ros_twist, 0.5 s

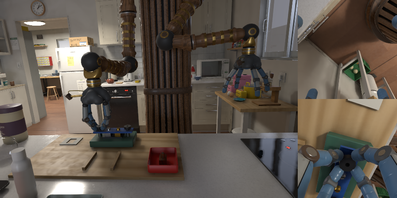R 531 -354 944, 0 0 -100, -85 53 0, 28, tips 0 -24 178, 24 0 178, 0 24 179, -23 0 179. L 338 381 1044, 0 0 -100, 0 -100 0, 195, tips 0 110 179, 110 0 179, 0 -110 179, -110 0 179. Camera 1289 -91 1231, -97 -4 -22, -3 100 -5

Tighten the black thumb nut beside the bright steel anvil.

right_twist: {linear: {x: -0.001, y: 0.001, z: 0.000}, angular: {x: 0.00, y: 0.00, z: -0.62}}
right_gripper: {position: 0.009}
right_thumb: {thumb_x: 0.000, thumb_y: 0.016, thumb_z: -0.009}
right_index: {index_x: -0.025, index_y: 0.000, index_z: -0.014}
right_middle: {middle_x: 0.000, middle_y: -0.024, middle_z: -0.014}
right_ring: {ring_x: 0.024, ring_y: 0.000, ring_z: -0.014}
left_twist: {linear: {x: 0.000, y: 0.000, z: 0.000}, angular: {x: 0.00, y: 0.00, z: 0.00}}
left_gripper: {position: 0.195}
left_thumb: {thumb_x: 0.000, thumb_y: 0.000, thumb_z: 0.000}
left_index: {index_x: 0.000, index_y: 0.000, index_z: 0.000}
left_middle: {middle_x: 0.000, middle_y: 0.000, middle_z: 0.000}
left_ring: {ring_x: 0.000, ring_y: 0.000, ring_z: 0.000}
